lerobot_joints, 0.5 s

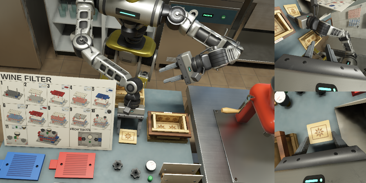R joints 75 -14 -91 56 -131 69 64, 540 153 17, 49 11 -87, 22 -97 0, 74. L joints 53 73 -30 107 -52 82 15, 396 238 258, 9 -78 -61, -38 -60 71, 36. Torso joints 404. Base. Camera 1053 222 883, -65 -8 -76, -25 96 12
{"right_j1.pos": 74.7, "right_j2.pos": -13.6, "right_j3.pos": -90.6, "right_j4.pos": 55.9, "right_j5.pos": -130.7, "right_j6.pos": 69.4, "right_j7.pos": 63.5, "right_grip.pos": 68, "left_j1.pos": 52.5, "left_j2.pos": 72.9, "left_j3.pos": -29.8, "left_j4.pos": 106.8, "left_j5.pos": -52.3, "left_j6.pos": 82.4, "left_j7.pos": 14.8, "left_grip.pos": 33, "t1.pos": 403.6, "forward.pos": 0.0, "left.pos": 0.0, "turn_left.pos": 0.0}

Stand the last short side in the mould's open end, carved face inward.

{"right_j1.pos": 76.1, "right_j2.pos": -12.1, "right_j3.pos": -89.9, "right_j4.pos": 60.3, "right_j5.pos": -130.3, "right_j6.pos": 72.0, "right_j7.pos": 65.2, "right_grip.pos": 59, "left_j1.pos": 52.5, "left_j2.pos": 72.9, "left_j3.pos": -29.8, "left_j4.pos": 106.8, "left_j5.pos": -52.3, "left_j6.pos": 82.3, "left_j7.pos": 14.8, "left_grip.pos": 33, "t1.pos": 403.7, "forward.pos": -0.1, "left.pos": 0.0, "turn_left.pos": 0.0}
